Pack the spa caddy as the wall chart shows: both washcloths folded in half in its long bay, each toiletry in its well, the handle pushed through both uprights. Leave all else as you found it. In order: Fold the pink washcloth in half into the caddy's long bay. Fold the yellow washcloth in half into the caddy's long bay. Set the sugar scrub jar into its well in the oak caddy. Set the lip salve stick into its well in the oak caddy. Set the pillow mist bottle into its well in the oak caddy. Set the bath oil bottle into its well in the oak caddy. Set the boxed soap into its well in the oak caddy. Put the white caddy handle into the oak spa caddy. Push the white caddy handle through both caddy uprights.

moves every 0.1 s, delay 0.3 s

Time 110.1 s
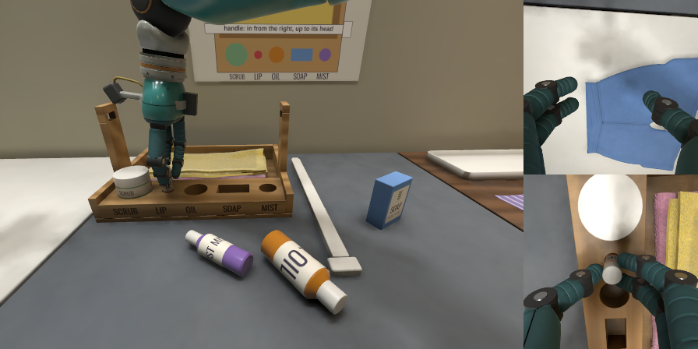C526 R458541338485599499495501600013t500483646i512515647m488512646e532474302 L403508314500600500505500400065t500541645i512459647m488459646e370452246 E491526

R503486498499485502500
R504488497499483502500m500508500
R504492494499482502500i500503500
R505494493499481502500
R506495493499481502500
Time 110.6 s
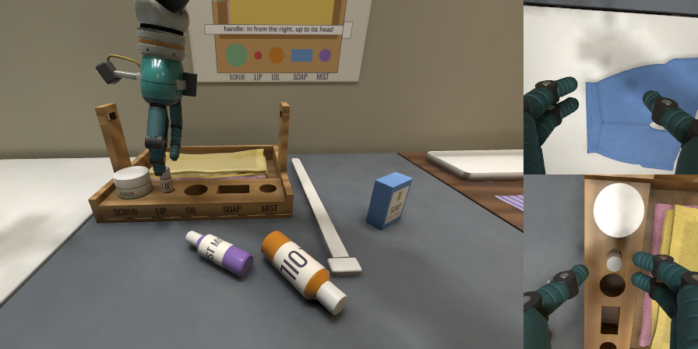C526 R459534337483599496478501598049t500466646i512532647m488532647e535470303 L403508314500600500505500400065t500541645i512459647m488459646e370452246 E491526

R507496492499481502500
R507497492499481502500
R507499491498482502500
R507500491498482501500e505499501
R507499492499481501500
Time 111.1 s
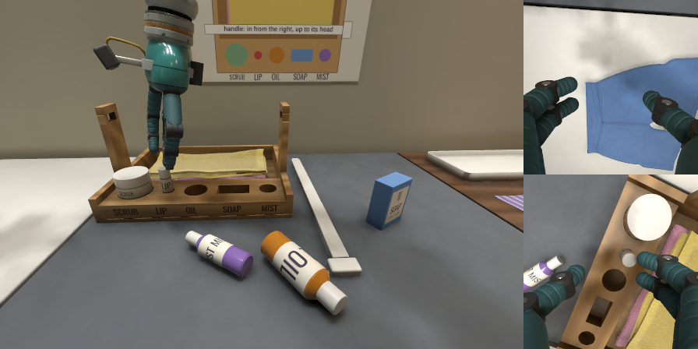C526 R462530333482598488445500584052t500465646i512534647m488534647e539471305 L403508314500600500505500400065t500541645i512459647m488459646e370452246 E491526

R506499492498481501500
R507501491498481501500
R506501491498482501500
R507500492498482501500
R506501492498481501500
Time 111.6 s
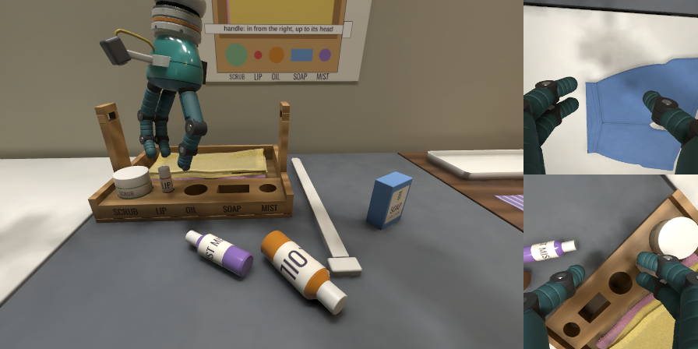C526 R466530328486597479419501559052t500465646i512534647m488534647e541471305 L403508314500600500505500400065t500541645i512459647m488459646e370452246 E491526

R506502491498481501500
R506502491497482501500
R507502492497482500500
R507502492498481500500e496498499
R506502491498481500500e496498500
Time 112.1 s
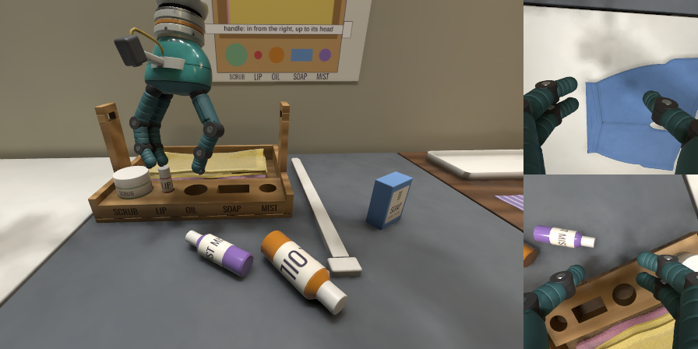C526 R470530323492596472404500527052t500465646i512534647m488534647e541473305 L403508314500600500505500400065t500541645i512459647m488459646e370452246 E491526

R506502491498482500500e496500500
R506504491498482499500
R506502492498481500500
R506503491497481499500
R506503491497482499500
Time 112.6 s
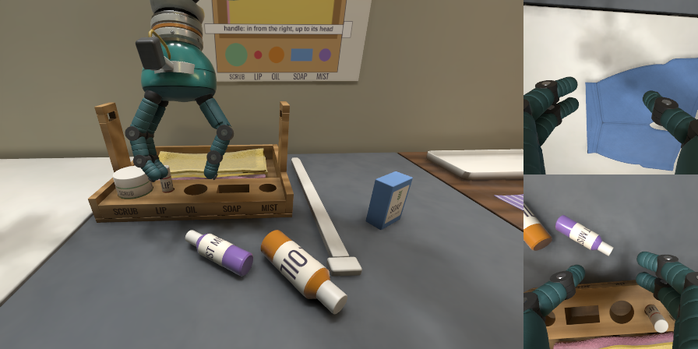C526 R473532318503594467400500492052t500465646i512534647m488534647e539472304 L403508314500600500505500400065t500541645i512459647m488459646e370452246 E491526

R505504492498482499500
R506505492498481499500
R505505491498481499500
R505506492498481499500
R505507493498482499500
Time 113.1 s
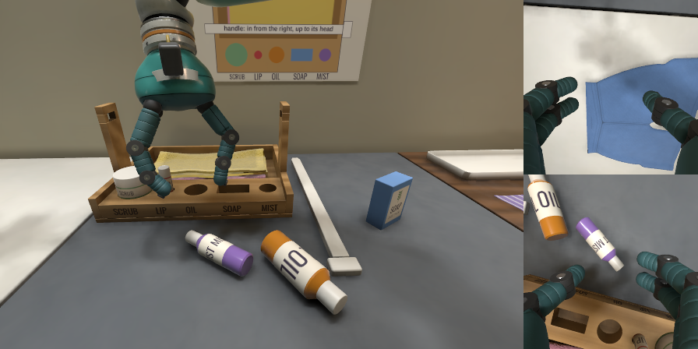C526 R477533313516593466409500458052t500465646i512534647m488534647e536474304 L403508314500600500505500400065t500541645i512459647m488459646e370452246 E491526

R505508493498482498500e494499498
R503509494499481498500e491494498
R502509496499482499500e490493498
R501510497499485499500e491498497
R500511498499490499500e493503497
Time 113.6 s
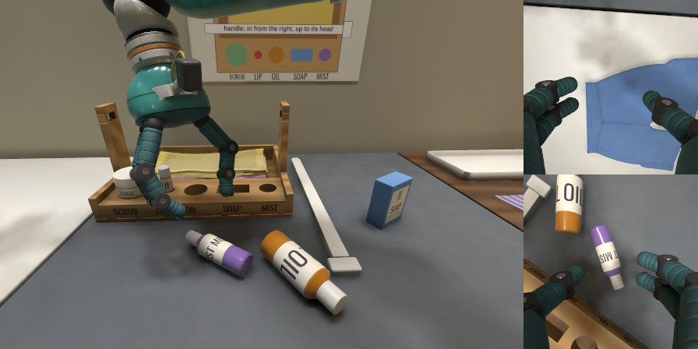C526 R480537309530591471430500429052t500465646i512534647m488534647e533474303 L403508314500600500505500400065t500541645i512459647m488459646e370452246 E491526

R500511499
R501506500500499500500
hold
R500500500
hold
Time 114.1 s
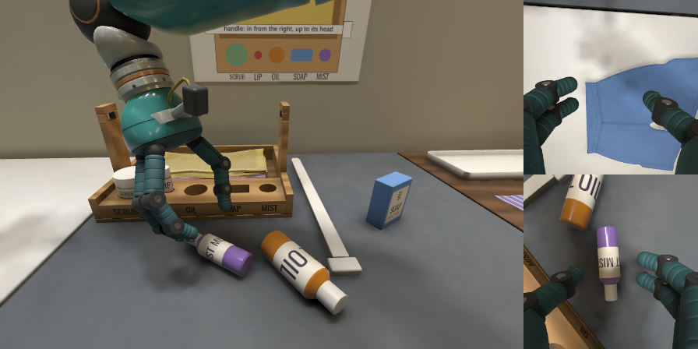C526 R481543308536590476445500416052t500465646i512534647m488534647e530474302 L403508314500600500505500400065t500541645i512459647m488459646e370452246 E491526

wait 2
R500504501500499500500t500501500i500499500m500499500
R499509501t500505499i500496499m500497499
R499514501500499500500t500504500i500496500m500497500
R499516501500499500500t500503500i500498500
R500516500t500506499i500495500m500495500
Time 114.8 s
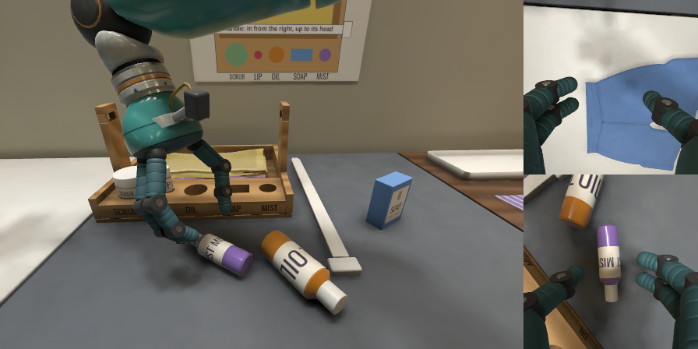C526 R481544309537590476446500416051t500465646i512534647m488533646e529476301 L403508314500600500505500400065t500541645i512459647m488459646e370452246 E491526

R500515500t500502500i500499500m500499500
R500512500t500505499i500496499m500496499
R500509500t500498500i500501500m500500501
R500505500i500501500
Rt500497501m500501501
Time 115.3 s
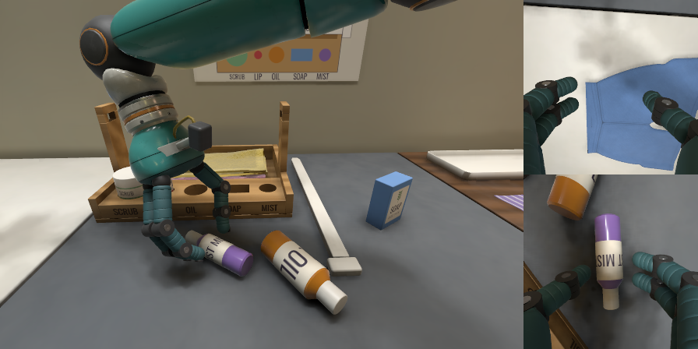C526 R480552309537590477447500415040t500472645i512529646m488529646e528480300 L403508314500600500505500400065t500541645i512459647m488459646e370452246 E491526

hold
hold
Rt500505500i500496500m500495500
hold
Rt500506500i500496500m500495500
Rt500505500i500496500m500494500
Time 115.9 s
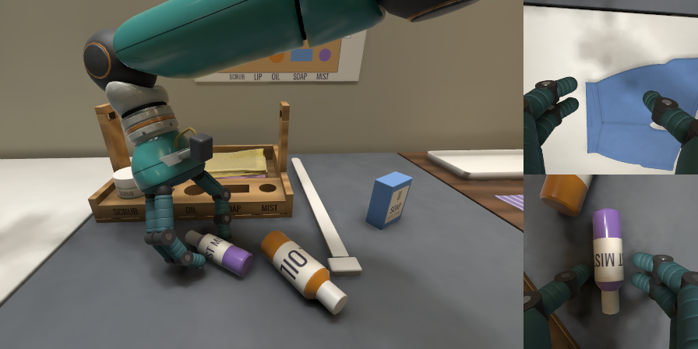C526 R480554309537590477447500415041t500471646i512529646m488528647e527481299 L403508314500600500505500400065t500541645i512459647m488459646e370452246 E491526

Rt500505500i500496501
Rt500505500i500496501m500494500
R501502501501500499500t500505500i500495500m500493499
Rt500505500i500494500
Rt500500499i500499499m500493499
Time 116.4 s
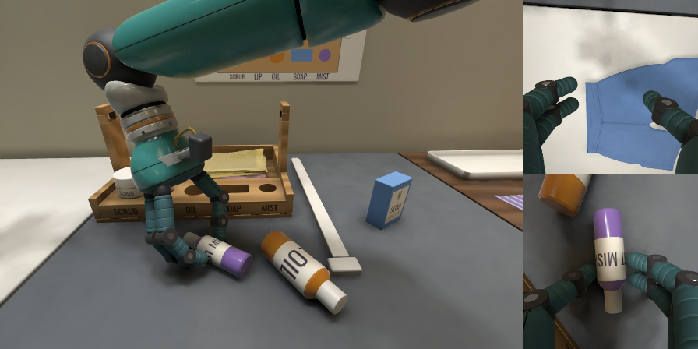C526 R480553309536590476447499415028t500479646i512523647m488526647e527481299 L403508314500600500505500400065t500541645i512459647m488459646e370452246 E491526

Rt500500499
Rm500494499
hold
hold
hold
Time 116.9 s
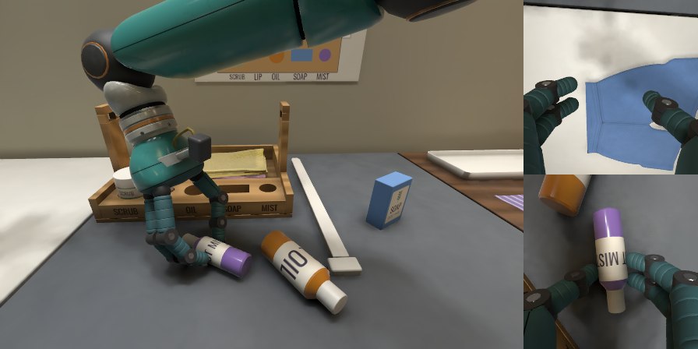C526 R480554308537590477447500415026t500479645i512522647m488524647e527481299 L403508314500600500505500400065t500541645i512459647m488459646e370452246 E491526

Rm500494500
Rm500499500
Rt500504499i500497499m500496499
Rt500508497i500494498m500493497
Rt500511496i500491498m500490497
hold
R501497501t500509497
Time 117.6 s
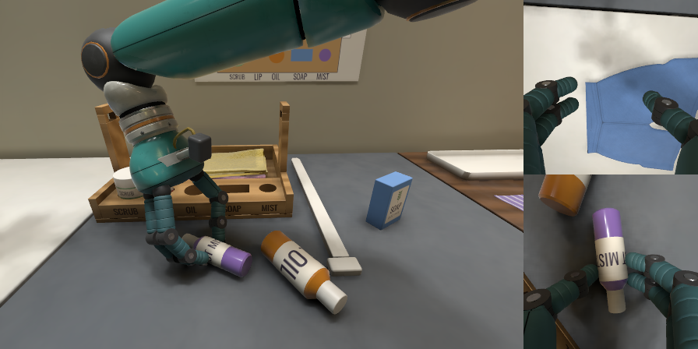C526 R480554309537590477447500415025t500481645i512522646m488523647e527481299 L403508314500600500505500400065t500541645i512459647m488459646e370452246 E491526

R501491501
R501481501501500502500t500507498i500493498m500493498
R501472500503501504500t500505498i500495498m500494499e516480510
R502471501505503508500t500506498e525478512
R504476503507504512500i500494498
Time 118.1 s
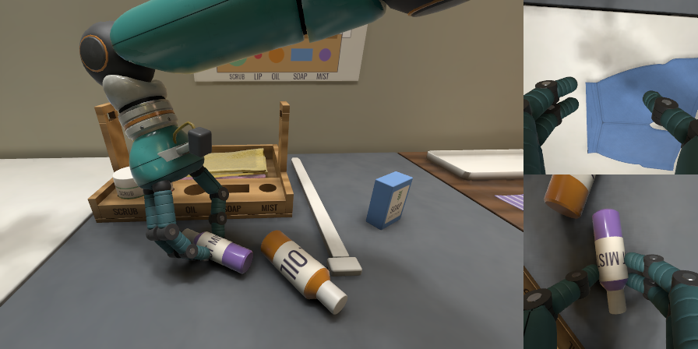C526 R480550309536591478447500415023t500481645i512521647m488522646e529479300 L403508314500600500505500400065t500541645i512459647m488459646e370452246 E491526

R507481507509505514500t500508497m500493498
R509485508510505515500t500509497i500493498
R509486510511505515500t500510497m500492498
R510487511511505514500i500492498
R510489511510505514500
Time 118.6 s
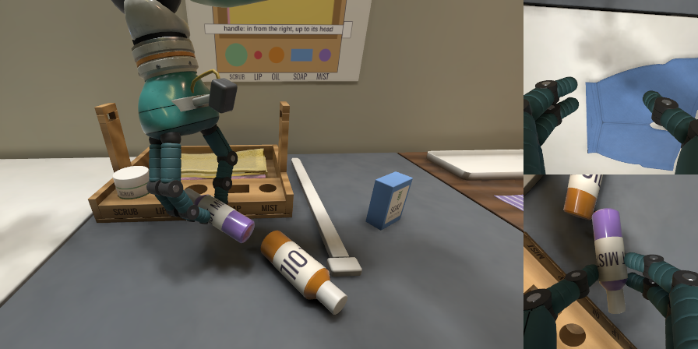C526 R483538312514599490441500419023t500481645i512521646m488522646e548470306 L403508314500600500505500400065t500541645i512459647m488459646e370452246 E491526

R511489512511505514500
R511489512511505513500
R510489512512505513500
R511490511512505513500
R511491511512505513500
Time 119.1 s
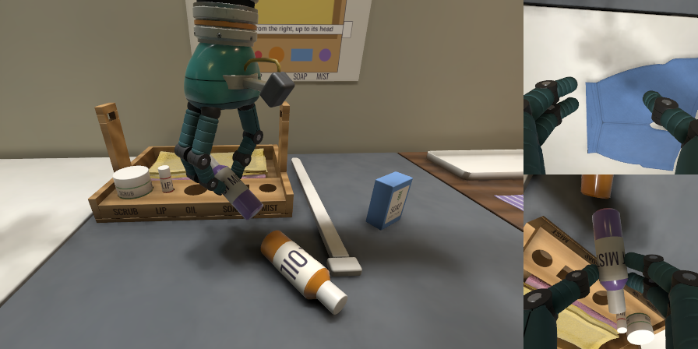C526 R488531319487599511433500426023t500481645i512521646m488522647e570467306 L403508314500600500505500400065t500541645i512459647m488459646e370452246 E491526

R511491512513505513500
R511492513513505513500
R511494513513505512500
R511495514514505511500
R511496514514505511500t500506498i500494498m500494498
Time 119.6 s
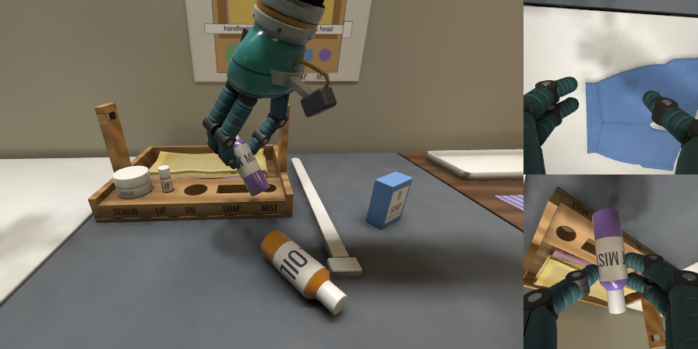C526 R493526326466587536426500432023t500481645i512521646m488522647e587468301 L403508314500600500505500400065t500541645i512459647m488459646e370452246 E491526

R512498514514505512500
R512501514515505512500
R511504514515505511500
R509509512514505510500e513526487
R507514509514504509500
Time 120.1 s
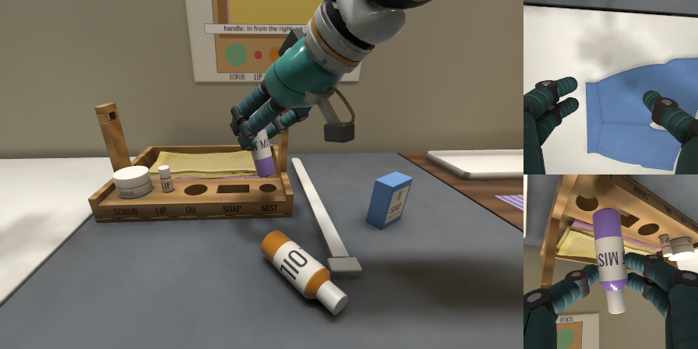C526 R499524334454565560420500440023t500481645i512520646m488522646e600476294 L403508314500600500505500400065t500541645i512459647m488459646e370452246 E491526

R504515505511503507500
R502514502506502504500
R501511501503501501500
hold
hold
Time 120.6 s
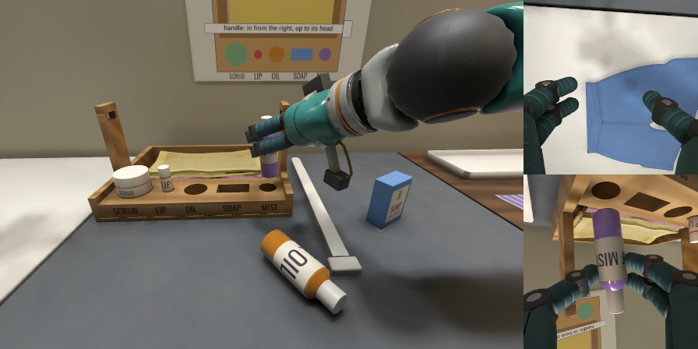C526 R502529338451544575416499446023t500481645i512520646m488522646e604490288 L403508314500600500505500400065t500541645i512459647m488459646e370451246 E491526

hold
R500501500500500501500
R500502500
R500503500499500502500
R500505501498500504500
R501506501498500504500
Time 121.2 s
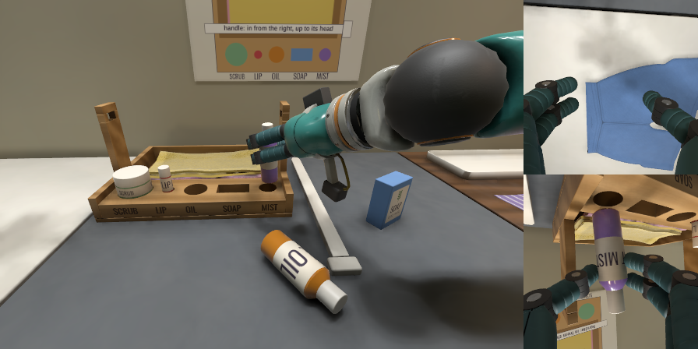C526 R502531339451543576416499446023t500481645i512520646m488522646e604492287 L403508314500600500505500400065t500541645i512459647m488459646e370452246 E491526

R501505501498500503500
R501504500499500502500
R500505500
R499506500
R500506500
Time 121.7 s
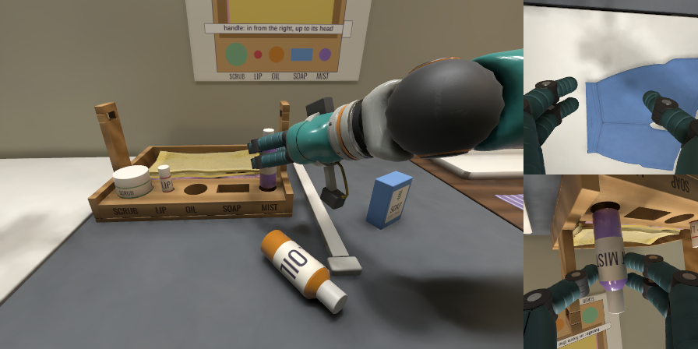C526 R502534339448543574416493446023t500481645i512520646m488522646e606494285 L403508314500600500505500400065t500541645i512459647m488459646e370452246 E491526

R500506500
R500505500
R500505500
R500505500m500495499
R500506500
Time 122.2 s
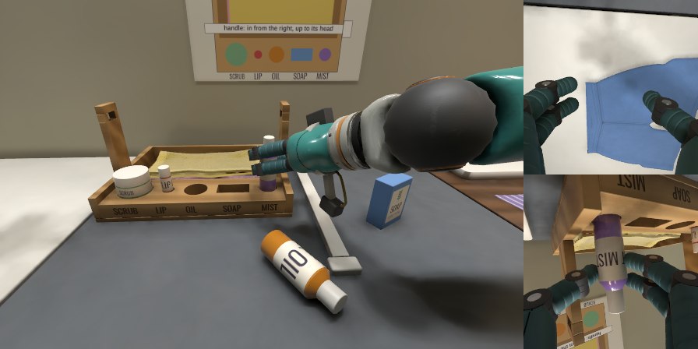C526 R502537339448543574416493446023t500481645i512520646m488522646e605497284 L403508314500600500505500400065t500541645i512459647m488459646e370452246 E491526

R500506500
R500505500
R500505499
R500504499
R500502500
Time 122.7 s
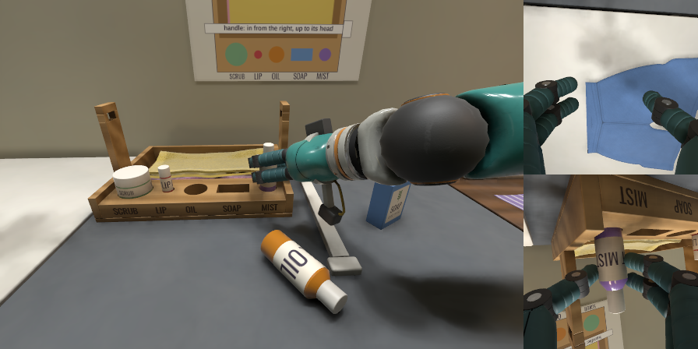C526 R502540339448542574416493446024t500481645i512520646m488522647e605499284 L403508314500600500505500400065t500541645i512459647m488459646e370452246 E491526

hold
hold
R500500500t500505498i500496499m500496499 L504501500500498499500t500499500
R500499500t500502500i500499500m500499500 L509503499500495498500t500496500i500503500m500503500
Rt500499500i500501500m500501500 L516505498500491496500t500498500e501498501
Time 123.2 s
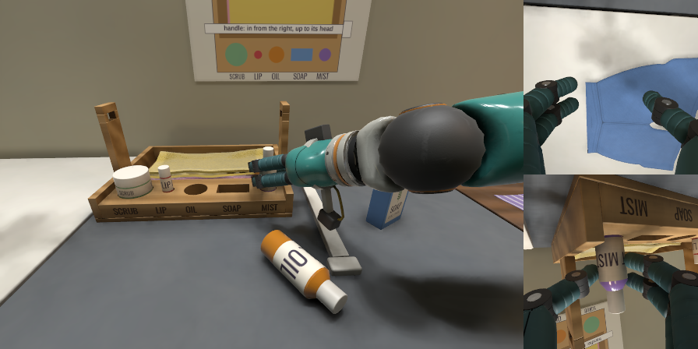C526 R502541339448542574416493446024t500481645i512520646m488522647e605499283 L403508314500600500505500400065t500541645i512459647m488459646e370452246 E491526

R500498500t500498500i500502500m500502500 L523507497501487495500t500496500i500504500m500504500
R500494500t500497500i500503500m500504500 L528508496502485494500t500501500i500501500m500501500
R500488500t500496500i500504500m500505500 L531510495502483493500t500501500
R500474500t500487500i500512500m500511500 L531508495502482493500t500501500
R501466500499499499500t500486500i500512500m500510500e505472509 L531508495503483494500
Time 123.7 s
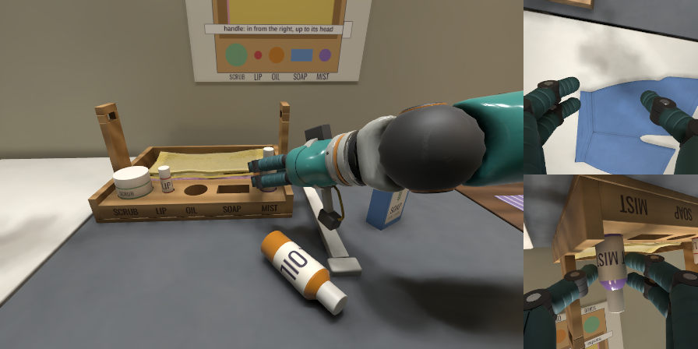C526 R502541339448543574416493446027t500479645i512522647m488523647e605499283 L411511313506600501521500402059t500538645i512462647m488462646e370452247 E491526

R503470500496493497500e509460509 L531509495503483494500
R506479499493487495500 L532509495503483494500
R510484497492485493500 L532509495504482494500
R513486496492485492500 L532508495505482494500
R514490495492485492500 L531508495505482494500
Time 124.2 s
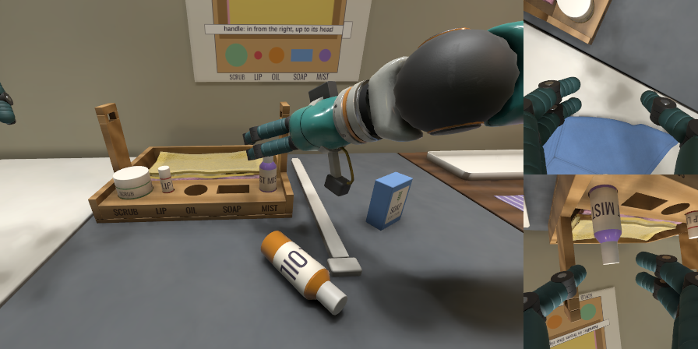C526 R503528339445547569420493440053t500464646i512535647m488535647e609482287 L429516310516598509551500414060t500539645i512462647m488462646e371455248 E491526

R515492495493485492500 L531507496505483495500
R515494495494486492500 L531507496505484495500e507503512
R514496495494486492500e496454497 L529506496506484496500
R514497496495487492500e493459498 L527505496506484496500
R514498497496489492500e496474497 L526506495505485496500
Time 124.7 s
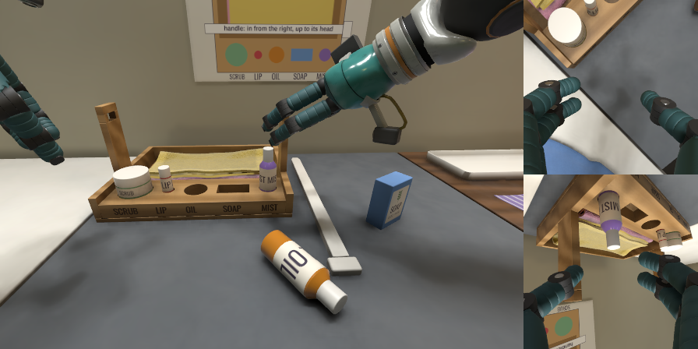C526 R510522336437563544439494421055t500463646i512535647m488535647e613456284 L446519307520595524576500435060t500539645i512462647m488462646e373457252 E491526

R513498496496488492500e500490497 L526505496505486497500
R514499495496486491500 L529505496505485498500
R516501494496485490500 L532507495506483498500
R516500494497484490500 L533505495507482498500
R516502494497484489500 L534506495507482498500
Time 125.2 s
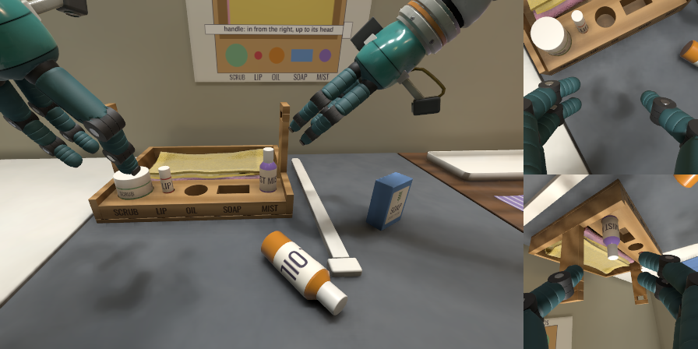C526 R518521333439576524458495409055t500463646i512535647m488535647e612445283 L461523305518591538591500458060t500539645i512462647m488462646e381463263 E491526

R516502496498484489500 L534505495507482498500
R516502497499485489500 L534505495507482499500
R516503498499485489500 L534505495507482499500e559511527
R516502499500485489500 L534505494507482500500e563499524
R517501499501485489500 L534506494507482500500e566491520
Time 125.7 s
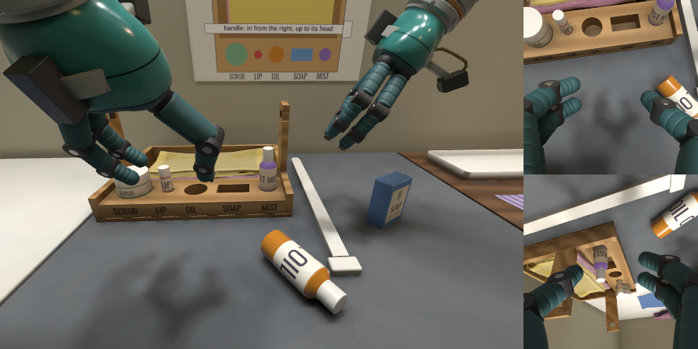C526 R527521330451587504485496401055t500463646i512535647m488535647e612446284 L479525302505585553600500490060t500539645i512462647m488462646e405473281 E491526

R517502498502485489500 L535507494507483501500e568488514
R517502498502485490500 L535508495507483501500e568488507
R516501498503485490500 L534509495507483502500e567489500
R516503498503485489500 L532513495506483502500e564493494
R516504497504485489500 L529516495506483502500e560496490
